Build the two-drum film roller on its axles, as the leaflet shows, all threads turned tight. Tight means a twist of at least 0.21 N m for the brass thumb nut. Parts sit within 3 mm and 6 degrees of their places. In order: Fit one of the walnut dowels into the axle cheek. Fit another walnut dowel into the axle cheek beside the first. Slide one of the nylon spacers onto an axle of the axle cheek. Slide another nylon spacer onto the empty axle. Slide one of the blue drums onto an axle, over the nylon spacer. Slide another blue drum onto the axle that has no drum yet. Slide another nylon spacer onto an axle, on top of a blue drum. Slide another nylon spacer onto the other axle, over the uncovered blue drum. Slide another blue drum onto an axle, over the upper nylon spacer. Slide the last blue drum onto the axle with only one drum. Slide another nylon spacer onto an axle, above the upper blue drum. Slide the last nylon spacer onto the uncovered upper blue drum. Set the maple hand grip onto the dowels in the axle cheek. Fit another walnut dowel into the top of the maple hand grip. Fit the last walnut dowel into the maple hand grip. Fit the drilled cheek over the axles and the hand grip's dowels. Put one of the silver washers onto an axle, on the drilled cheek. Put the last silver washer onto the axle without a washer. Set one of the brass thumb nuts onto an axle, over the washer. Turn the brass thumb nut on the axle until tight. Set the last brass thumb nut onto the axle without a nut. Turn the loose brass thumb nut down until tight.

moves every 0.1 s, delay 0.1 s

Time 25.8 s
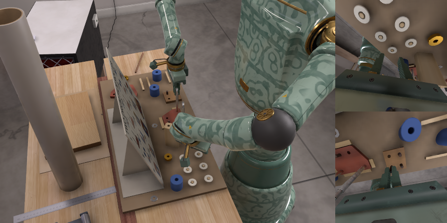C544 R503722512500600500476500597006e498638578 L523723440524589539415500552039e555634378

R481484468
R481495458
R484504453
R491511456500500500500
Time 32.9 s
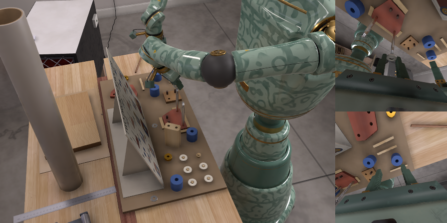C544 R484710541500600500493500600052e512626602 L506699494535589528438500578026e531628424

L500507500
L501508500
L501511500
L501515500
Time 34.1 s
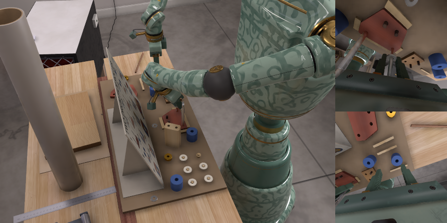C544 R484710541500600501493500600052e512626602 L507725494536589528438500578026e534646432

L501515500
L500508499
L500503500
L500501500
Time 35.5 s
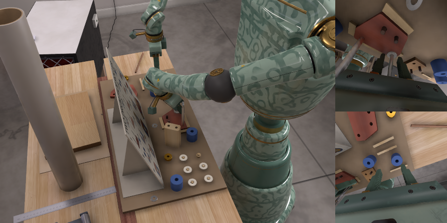C544 R484710541501600500493500600052e512626602 L506726493535589528438500578036e534647432

L485469486500499500500
L478470478500498500500
L476472471500498500500
L481474468500498499500
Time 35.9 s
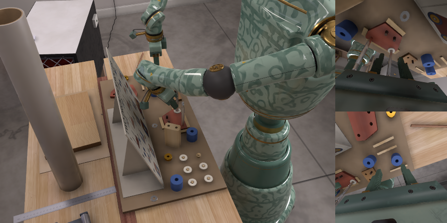C544 R484710541500600500493500600052e512626602 L499715486534589529436500577039e533641428

L492478466
L505481464500500500500
L512484458500502500500
L514488452500503500500
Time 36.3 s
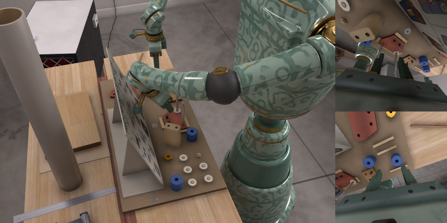C544 R484710541501600500493500600052e512626602 L497705469534589529436500577039e534634412

L514492449500504499500
L515496447500505499500
L516503450500506499500
L516509454500506499500
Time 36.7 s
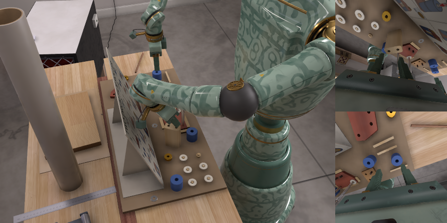C544 R484710541501600500493500600052e512626602 L503703448536589527441499581039e541632395

L516516462500506499500
L514524473499506500500
L512532485499506500500
L509536496500505500500
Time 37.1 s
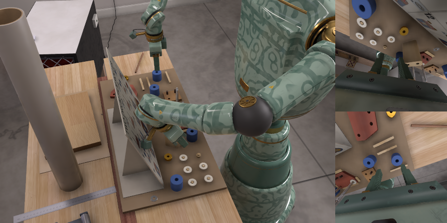C544 R484710541500600500493500600052e512626602 L509713435539589524448500585039e546637389

L506533502500504500500
L504524502500503500500
L502513501500502500500
L501505501
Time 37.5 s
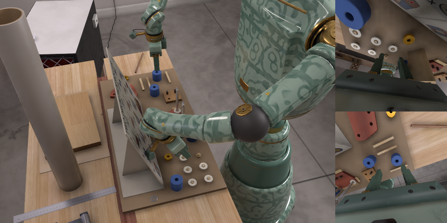C544 R484710541500600500493500600052e512626602 L510723436540589523452500588039e546643392

hold
hold
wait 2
L500503500
L500508501499500500500
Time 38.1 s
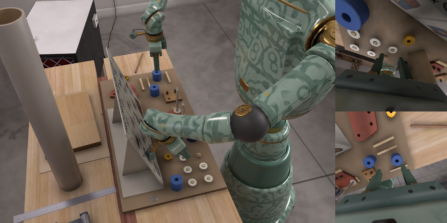C544 R484710541500600500493500600052e512626602 L510724436540589522452500588039e546644392

L501512501
L501514500
L501513500
L500509500
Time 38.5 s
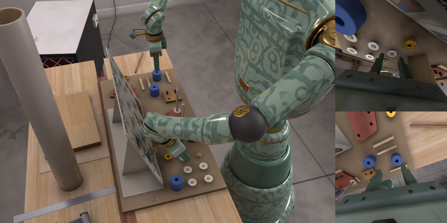C544 R484710541500600501493500600052e512626602 L510729436540589521452500588039e546648395

L500505500
hold
hold
L500499500500500500461
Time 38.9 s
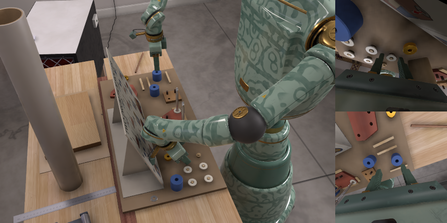C544 R484710541500600500493500600052e512626602 L510731436540589521452500588039e546649396

hold
hold
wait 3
L501499500
L501495500
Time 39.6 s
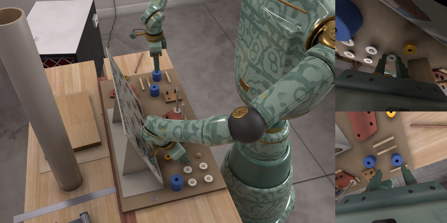C544 R484710541500600500493500600052e512626602 L510731436540589521452500588026e546648396

L501488500
L503477502500503500500
L506469505500507500500
L509463510500512500500
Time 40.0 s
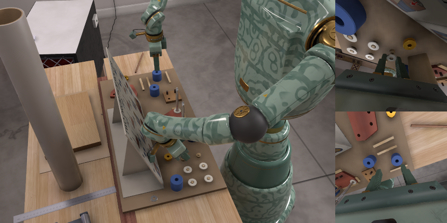C544 R484710541501600501493500600052e512626602 L511724437540589520455500589026e545643392

L511461516500516499500
L509463524500517499500
L505467531500517499500
L501471536500518499500
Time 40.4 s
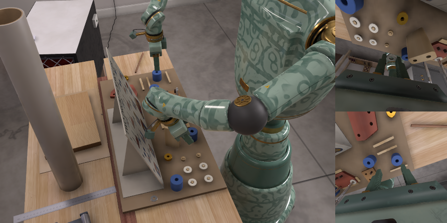C544 R484710541500600501493499600052e512626602 L515709444543589511475500597026e541634395

L499473538500518500500
L497475540500518500500
L497479539500517500500
L496487537500515500500
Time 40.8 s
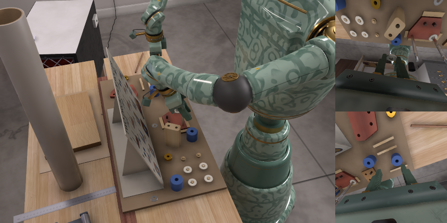C544 R484710541500600501493499600052e512626602 L514699458545589500498500600026e535629406

L495494532500513500500
L495500522500510500500
L496502513500506500500
L499502506
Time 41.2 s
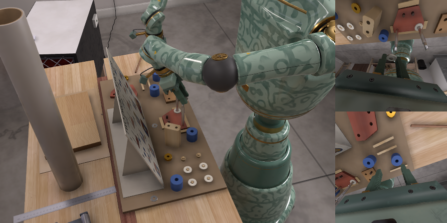C544 R484710541500600501493500600052e512626602 L512696472545589491518501598026e531628422

L500501502501501500500
hold
hold
L500503499
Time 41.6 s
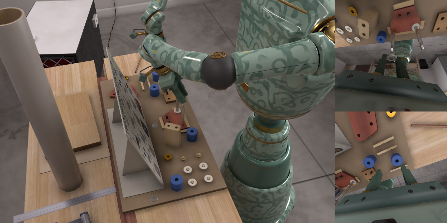C544 R484710541500600501493500600052e512626602 L512696473545589491520500598026e531629424

L500506499
L500507499
L500507499
L500507500
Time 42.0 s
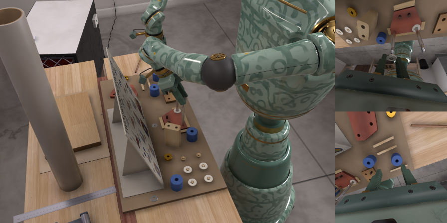C544 R484710541500600500493500600052e512626602 L511699473545589491520500598026e531631424

L501507500
L501509500
L501512500
L500517500
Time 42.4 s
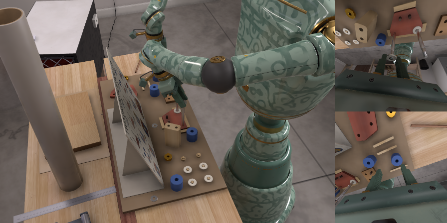C544 R484710541500600500493500600052e512626602 L512703473545589491520500598026e531634425

L500522500
L501526500
L501529500
L500531500
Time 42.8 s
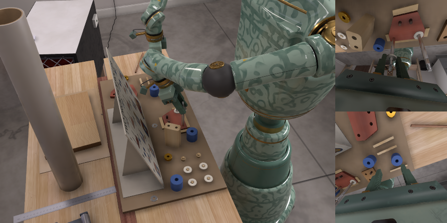C544 R484710541500600500493500600052e512626602 L512711473545589491520500598026e532639427

L500530500
L501527500
L501523500
L500517500
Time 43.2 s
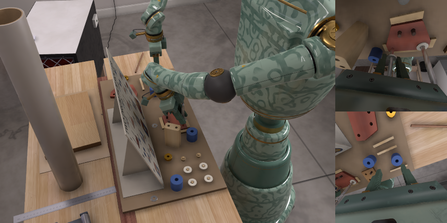C544 R484710541500600500493500600052e512626602 L512725473545589491520500598026e535649431

L500512500
L500506500
hold
hold
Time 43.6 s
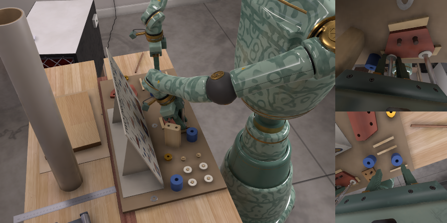C544 R484710541500600500493500600052e512626602 L512729473545589491520500598026e536651433

L501501500499500500510
L501501500499500500508
hold
hold
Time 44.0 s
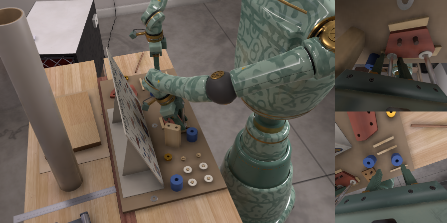C544 R484710541500600501493500600052e512626602 L512729473545589491520500598034e535651433

L501500500
L501494500
L499487500500500501518
L491475501501499502500
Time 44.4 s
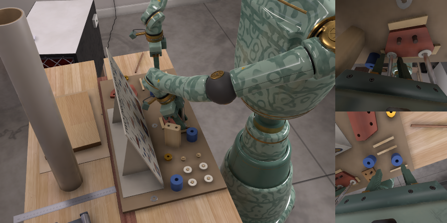C544 R484710541501600500493500600052e512626602 L512728473545589491520500598034e535650433

L482466501501499503500
L473462500501498505500
L471464495501499507500
L480467483501500508500
